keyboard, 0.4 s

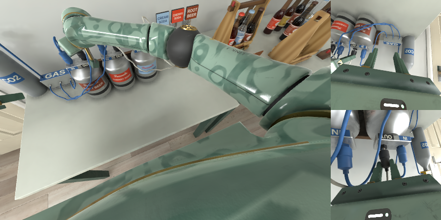R -360 324 452, -62 62 48, -61 1 -79, 22. L -486 317 205, -15 71 69, -98 0 -21, 45. Base. Camera 595, 0 89 46, 100 0 0

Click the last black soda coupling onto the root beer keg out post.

R> f5 x22
